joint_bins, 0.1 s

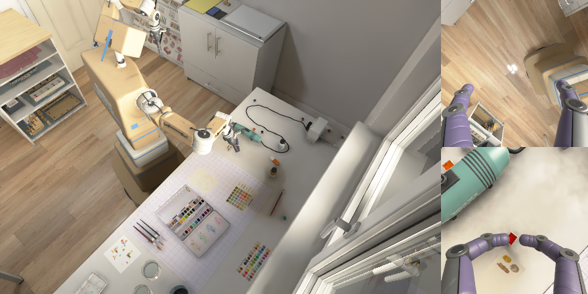R joints 103 80 -116 113 -61 -27 -122, 385 -522 20, 38 -22 -90, -51 -86 0, 13, tips 0 -15 130, 0 14 130. L joints 131 40 -112 112 -83 28 -132, 370 291 192, 0 0 -100, -34 -94 0, 126, tips 0 75 146, 0 -74 147. Torso joints 396. Base. Camera -280 -1164 1406, 35 42 -84, 79 -61 2

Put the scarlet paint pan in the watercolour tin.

129 128 129 128 126 128 129 41 128 128 128 128 128 128 128 128 128 128 128 128 128 255 128 128 128 128 128 128 128 128 128 128
